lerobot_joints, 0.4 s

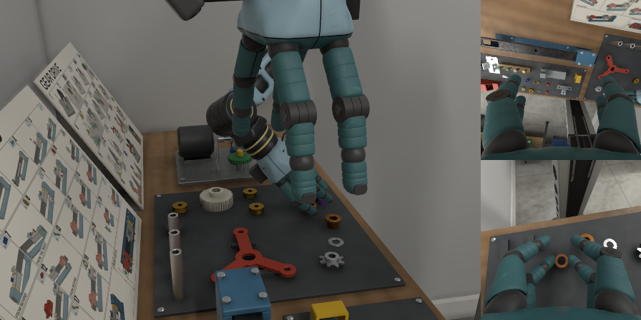R joints 26 40 -61 80 81 -94 -42, 271 -203 890, -65 21 -73, 31 95 0, 27, tips 18 -22 131, 19 22 131, -19 18 133, -19 -16 132. L joints 72 40 -70 98 -102 100 -35, 489 164 1156, 0 0 -100, 0 -100 0, 112, tips 19 66 131, 19 -66 131, -19 -66 131, -19 66 131. Torso joints 901. Base. Camera 627 473 1286, -28 -88 -39, -95 31 -2
{"right_j1.pos": 26.4, "right_j2.pos": 40.3, "right_j3.pos": -61.2, "right_j4.pos": 79.9, "right_j5.pos": 81.2, "right_j6.pos": -93.5, "right_j7.pos": -41.7, "right_grip.pos": 24, "right_thumb_x.pos": 18.5, "right_thumb_y.pos": -21.6, "right_thumb_z.pos": 131.4, "right_index_x.pos": 18.6, "right_index_y.pos": 21.6, "right_index_z.pos": 131.0, "right_middle_x.pos": -18.6, "right_middle_y.pos": 18.0, "right_middle_z.pos": 132.6, "right_ring_x.pos": -18.6, "right_ring_y.pos": -16.1, "right_ring_z.pos": 132.3, "left_j1.pos": 72.4, "left_j2.pos": 40.1, "left_j3.pos": -69.9, "left_j4.pos": 98.1, "left_j5.pos": -102.2, "left_j6.pos": 100.1, "left_j7.pos": -35.5, "left_grip.pos": 100, "left_thumb_x.pos": 18.6, "left_thumb_y.pos": 66.1, "left_thumb_z.pos": 131.0, "left_index_x.pos": 18.6, "left_index_y.pos": -66.1, "left_index_z.pos": 131.0, "left_middle_x.pos": -18.6, "left_middle_y.pos": -66.1, "left_middle_z.pos": 131.0, "left_ring_x.pos": -18.6, "left_ring_y.pos": 66.2, "left_ring_z.pos": 131.0, "t1.pos": 900.6, "forward.pos": 0.0, "left.pos": 0.0, "turn_left.pos": 0.0}

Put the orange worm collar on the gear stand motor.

{"right_j1.pos": 19.3, "right_j2.pos": 58.9, "right_j3.pos": -58.8, "right_j4.pos": 102.0, "right_j5.pos": 73.5, "right_j6.pos": -81.6, "right_j7.pos": -38.1, "right_grip.pos": 24, "right_thumb_x.pos": 18.5, "right_thumb_y.pos": -21.5, "right_thumb_z.pos": 131.4, "right_index_x.pos": 18.6, "right_index_y.pos": 21.5, "right_index_z.pos": 131.1, "right_middle_x.pos": -18.6, "right_middle_y.pos": 12.9, "right_middle_z.pos": 131.2, "right_ring_x.pos": -18.6, "right_ring_y.pos": -9.6, "right_ring_z.pos": 130.4, "left_j1.pos": 72.4, "left_j2.pos": 40.1, "left_j3.pos": -69.9, "left_j4.pos": 98.1, "left_j5.pos": -102.2, "left_j6.pos": 100.1, "left_j7.pos": -35.4, "left_grip.pos": 100, "left_thumb_x.pos": 18.6, "left_thumb_y.pos": 66.1, "left_thumb_z.pos": 131.0, "left_index_x.pos": 18.6, "left_index_y.pos": -66.1, "left_index_z.pos": 131.0, "left_middle_x.pos": -18.6, "left_middle_y.pos": -66.1, "left_middle_z.pos": 131.0, "left_ring_x.pos": -18.6, "left_ring_y.pos": 66.2, "left_ring_z.pos": 131.0, "t1.pos": 900.7, "forward.pos": 0.1, "left.pos": 0.1, "turn_left.pos": 0.0}
